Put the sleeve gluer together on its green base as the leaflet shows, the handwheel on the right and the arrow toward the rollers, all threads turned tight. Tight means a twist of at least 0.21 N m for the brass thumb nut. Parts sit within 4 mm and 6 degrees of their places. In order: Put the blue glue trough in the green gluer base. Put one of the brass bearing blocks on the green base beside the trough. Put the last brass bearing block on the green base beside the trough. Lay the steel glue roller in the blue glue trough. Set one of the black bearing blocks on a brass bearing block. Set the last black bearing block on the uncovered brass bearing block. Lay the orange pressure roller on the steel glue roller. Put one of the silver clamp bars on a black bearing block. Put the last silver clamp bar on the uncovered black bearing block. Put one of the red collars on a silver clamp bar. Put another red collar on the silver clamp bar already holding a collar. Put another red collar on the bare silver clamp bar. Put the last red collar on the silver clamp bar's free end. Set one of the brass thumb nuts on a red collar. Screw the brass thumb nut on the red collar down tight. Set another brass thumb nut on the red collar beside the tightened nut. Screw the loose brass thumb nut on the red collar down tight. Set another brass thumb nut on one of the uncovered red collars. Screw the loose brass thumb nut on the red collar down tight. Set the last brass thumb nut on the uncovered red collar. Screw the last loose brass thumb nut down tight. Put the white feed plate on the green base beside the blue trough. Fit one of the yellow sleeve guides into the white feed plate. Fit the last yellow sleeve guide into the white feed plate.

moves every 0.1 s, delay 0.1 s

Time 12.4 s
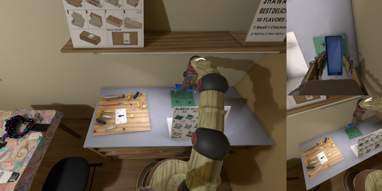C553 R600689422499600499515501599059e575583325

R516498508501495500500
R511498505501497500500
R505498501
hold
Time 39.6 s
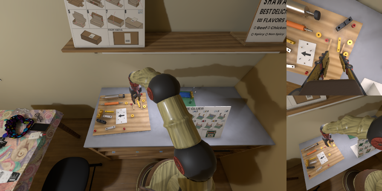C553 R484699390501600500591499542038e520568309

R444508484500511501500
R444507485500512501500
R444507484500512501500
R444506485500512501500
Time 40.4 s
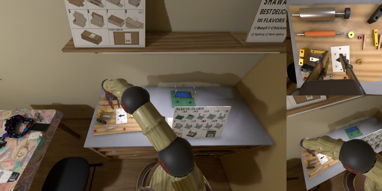C553 R438707378501600500600499510038e496581306

R446507484500512501500
R449505486500511502500
R455505488500509502500
R461504489501508501500
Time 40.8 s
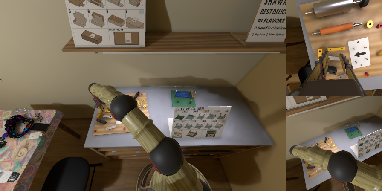C553 R417710373501600499600499493038e484592304

R469503490501507501500
R475502492500505501500
R483501494500504501500
R489500496
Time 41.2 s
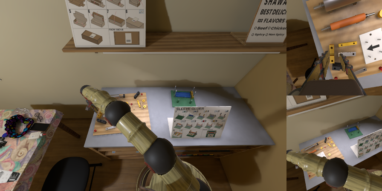C553 R404712370501600500599499485038e477600303

R495499497
hold
hold
hold
hold
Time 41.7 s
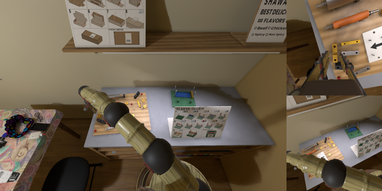C553 R402713369500600500599500483038e475603303

hold
R503498499
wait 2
R501497498
hold
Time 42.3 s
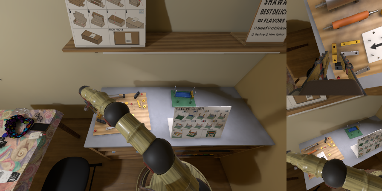C553 R402713370500600500599500483038e475602303

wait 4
R502505499
R503512500
R504515500
R502512500
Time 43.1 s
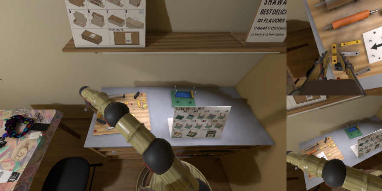C553 R403715370500600500599500483038e475604303

R502509499
R502507498
Re494511505
hold
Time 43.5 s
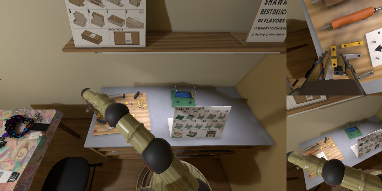C553 R403720370500600500599500483038e475607304

hold
R501498498500500500462
hold
hold
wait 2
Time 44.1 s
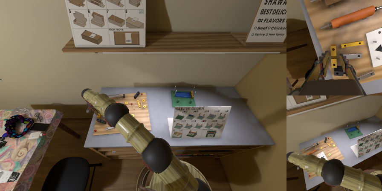C553 R403721370500600500599500483038e475607304

hold
hold
hold
hold
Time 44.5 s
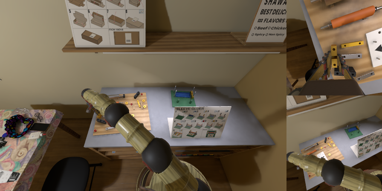C553 R403721370500600500599500483020e475607304

hold
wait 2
R501486499
R501473499
R501459499
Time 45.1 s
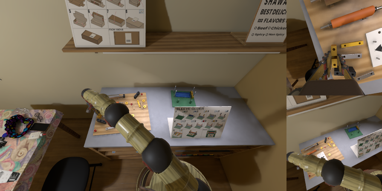C553 R403720370501600500599499483020e475606304

R505456498
R511461501
R519470505
R530482509
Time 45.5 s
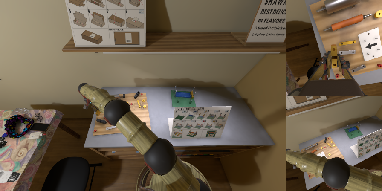C553 R405705370500600500599500483020e478596302

R539488512500499499500
R547491514
R552489517
R556489517
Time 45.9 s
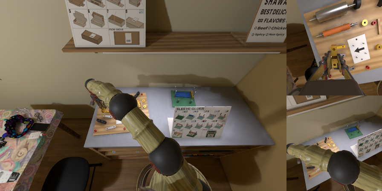C553 R419700375500600500599500484020e486587303

R556490517501499499500
R556491517
R555490517
R555490517
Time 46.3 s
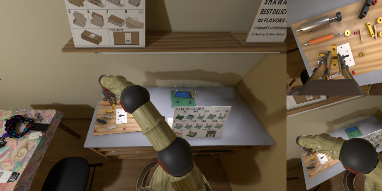C553 R441697382501600501599500485020e497578306

R555490517500499499500
R555490518
R556490517501499499500
R556490517
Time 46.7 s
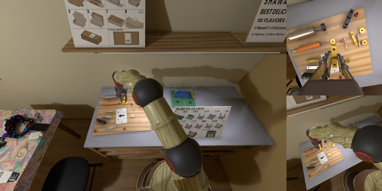C553 R463695390501600501599499486020e509572308

R556490517
R555490517500499499500
R555490517500499498500
R555489518
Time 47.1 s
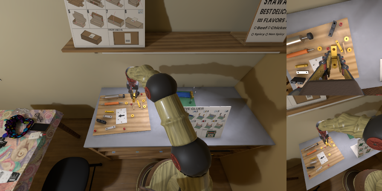C553 R485692397501600501599499487020e520569311

R555489518501499499500
R555490517
R555490517
R555490517501500499500
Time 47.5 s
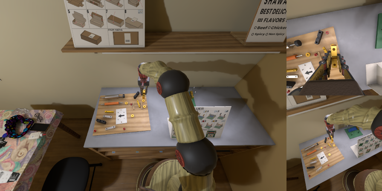C553 R507689405502600501599498488020e530568313

R555491517501499499500
R555492517
R555492517
R555492517501500499500
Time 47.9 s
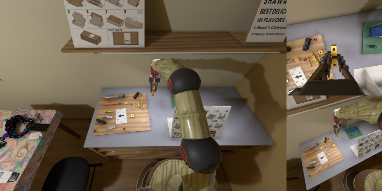C553 R529687412502600502599498489020e540569316

R556494517501499499500
R555494517
R555495517501499499500
R553496516
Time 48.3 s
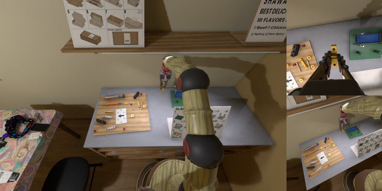C553 R551685420503600502599498490020e550572320

R550496515
R544497513
R539497511501499499500
R531496509
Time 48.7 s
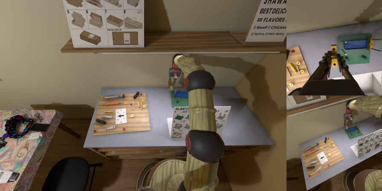C553 R571685426503600503600497491020e559578324

R525496507
R518496505500500499500
R513497503
hold
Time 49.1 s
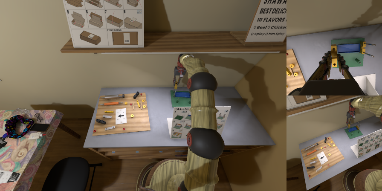C553 R582685430504600503600496492020e564582327

hold
hold
R501497498
hold
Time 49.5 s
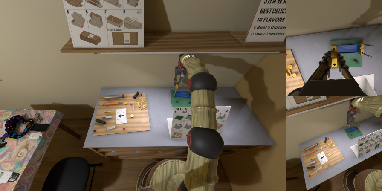C553 R583685430504600503600496492020e565583327

hold
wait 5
R500497498
hold
hold
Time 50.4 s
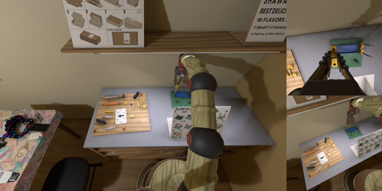C553 R583685430504600503600496492020e565583327

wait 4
R501500493501500500500
R502503489501499499500
R502505490
R502504495
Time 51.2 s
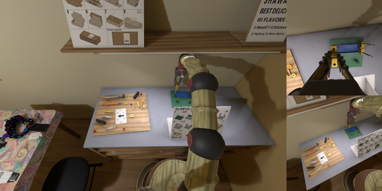C553 R584687428505600504600496492020e565581325

R501506498
R501507499
R500505499
R500504498
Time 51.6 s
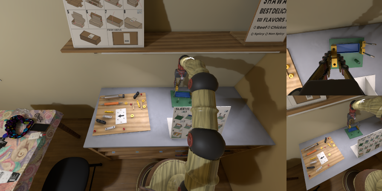C553 R584690428505600504600495492020e565582326

hold
hold
R501497497
hold
hold
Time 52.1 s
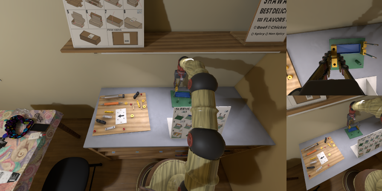C553 R584692428505600504600495492020e565583326

R500500497
R499504496
R500508496499500501500
R501510497498500503500
R502513498496500504500
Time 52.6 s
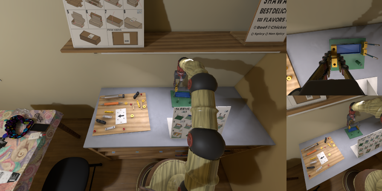C553 R584694428505600505600495492020e565583326

R502515498496500503500
R501516498
R500516498499500501500
R500518498
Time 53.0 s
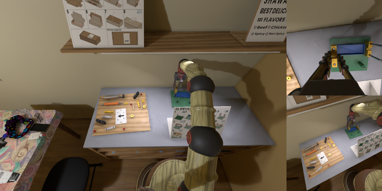C553 R584700428501600501600499492020e567590329

R500522498
R500525498
R500524498
R500522498
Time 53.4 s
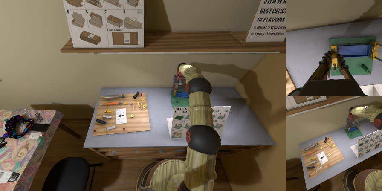C553 R584710428501600500600499492020e567595332

R500517498501500500500
R500511499
R500506499
R501502499
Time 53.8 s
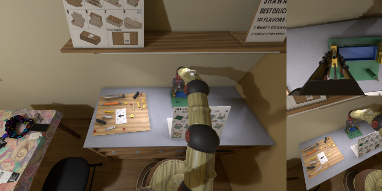C553 R584718428501600500600499492020e567600334

hold
hold
R500500498500500500510
R500500498500500500508
hold
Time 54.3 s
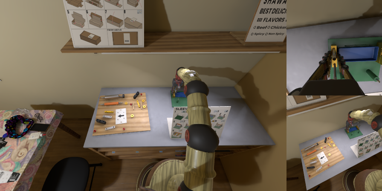C553 R584719428501600500600499492020e568601334

hold
hold
hold
hold
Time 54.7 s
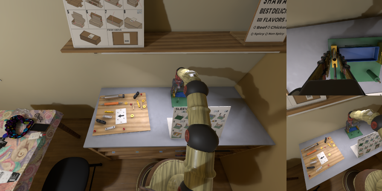C553 R584720428501600500600499492028e567601334

hold
R501486498
R501474498
R501461499
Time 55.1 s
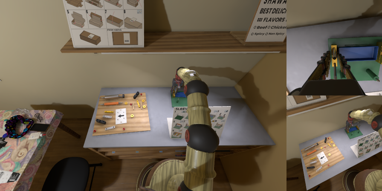C553 R584717428501600500600499492028e567600334

R500458498
R500456499
R500458498
R498463496
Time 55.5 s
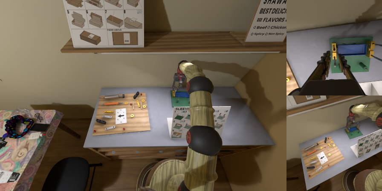C553 R584701428501600501600499492028e567591331

R494470492500502500534
R486480487500505500500
R478488481501508500500
R468496473501510501500
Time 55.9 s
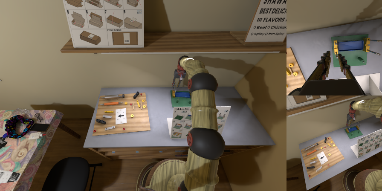C553 R580690425501600501599499488028e565583327

R460497468502512501500
R456498465502513501500
R455498464502514501500
R454500466502514502500
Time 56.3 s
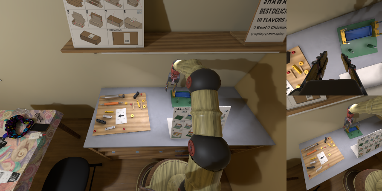C553 R564690413501600504596500471055e557571318

R452501470502514502500
R449502475501515502500
R446503480501515502500
R445505487502515502500
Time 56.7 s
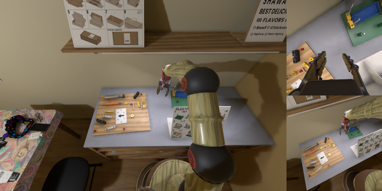C553 R543691402501600507588503452062e548562310

R444506493502515503500
R444507500502515503500
R445508506502514503500
R445510508502514503500
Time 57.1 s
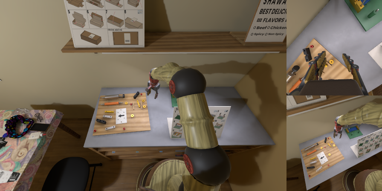C553 R520694401500600510575506435062e538563308

R445510510502514503500
R445509510502514503500
R446509510502514503500
R446509510503513503500
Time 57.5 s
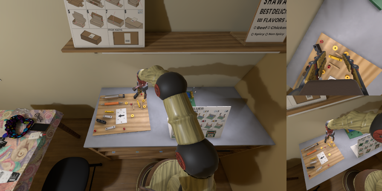C553 R498699405500599512561509421062e527569312

R446509511503513503500
R445509511503514503500
R445510510503514503500
R445510510503513504500
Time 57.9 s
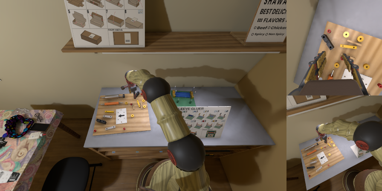C553 R476704410500599515544513411062e515579316

R446509510502513504500
R448508509502513504500
R451508509502512504500
R457507508503511503500
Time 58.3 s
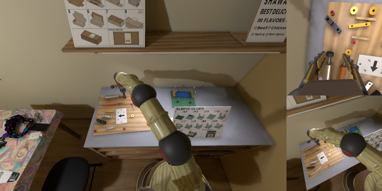C553 R454709414499598517526517405062e504591319

R463506507502509503500
R470503505502507503500
R477502504502506502500
R484501502501505501500
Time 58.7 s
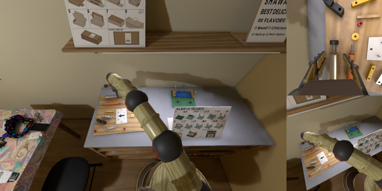C553 R439712418498598520513520403062e496604320

R489500501501503501500
R495499500
hold
R501497498
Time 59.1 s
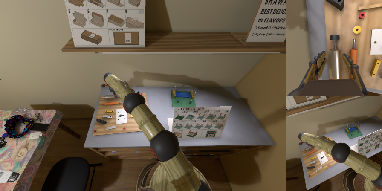C553 R435713419499598521509521403062e493609321

hold
B500501500
B499507500
B496517500
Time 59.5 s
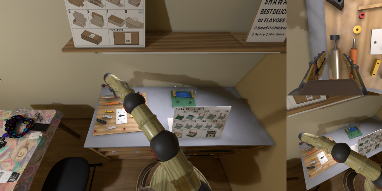C553 R435713419498598521509521403062e492609321

B493526501
R498500497500500500500 B492529501
B494524501
B497514500
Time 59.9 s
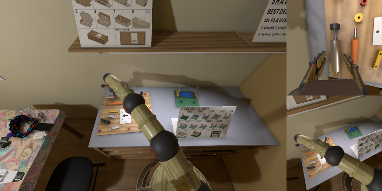C553 R435713419498598521509521403062e494610321

hold
hold
hold
R498499497
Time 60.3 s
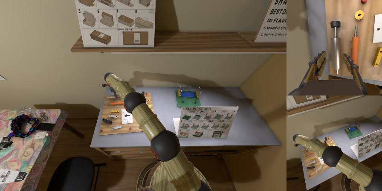C553 R436712419498598521509521403062e493608321

hold
hold
hold
hold
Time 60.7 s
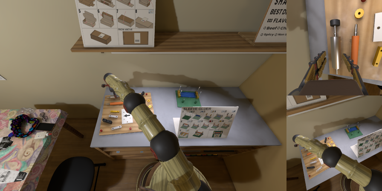C553 R435713419498598521509521403062e493609321

R502498497
hold
hold
hold
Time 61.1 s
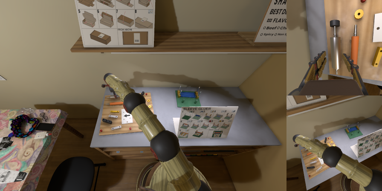C553 R435713418498598521509521403062e492609321

hold
R501497499
hold
R502502498
R503510498
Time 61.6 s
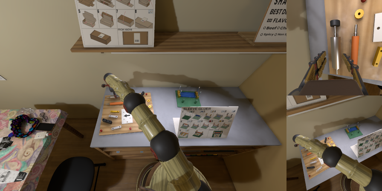C553 R435713419498598521509521403062e492609321

R503517498
R502518498
R501515498
R501511498
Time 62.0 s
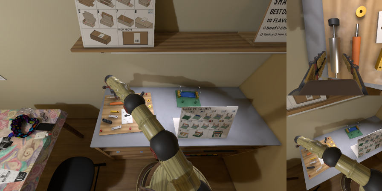C553 R435719419498598521509521403062e492612321

R501505498
hold
hold
hold
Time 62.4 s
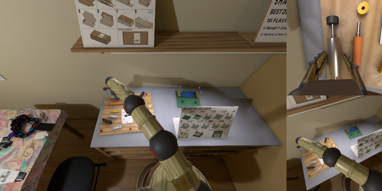C553 R435723418498598521509521403062e492615322

R501498498500501500460
R501498498500501500460
R501498498500500500460
hold
R502498498501500500460
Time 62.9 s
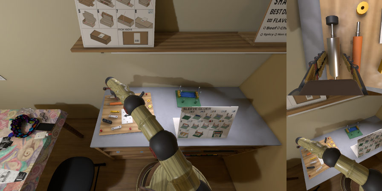C553 R435723418498598521509521403060e492615322

R502498498501500500460
R501497498500500500460
R501497498500500500490
R501497498500500500490
